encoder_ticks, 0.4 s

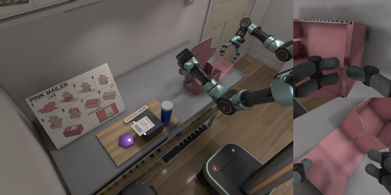R joints 32 18 65 60 -109 -49, 542 -226 110, -14 69 -71, 65 61 46, 79, tips 0 -53 146, 12 45 146, -12 42 144. L joints 29 -1 80 29 -110 -79, 549 118 104, -5 -47 -88, -2 88 -47, 8, tips 0 14 130, 12 -11 130, -12 -10 131. Torso joints 775. Base. Camera 74 888 913, 50 -42 -76, -63 -77 0
2415,2253,2787,2728,809,1494,79,0,-53,146,12,45,146,-12,42,144,2375,2033,2961,2376,802,1144,8,0,14,130,12,-11,130,-12,-10,131,775,0,0,2048

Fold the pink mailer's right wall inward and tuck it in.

2380,2237,2898,2586,816,1217,62,0,-41,141,12,38,140,-12,38,139,2371,2034,2947,2373,818,1135,0,0,8,130,12,-4,131,-12,-4,131,775,0,0,2048
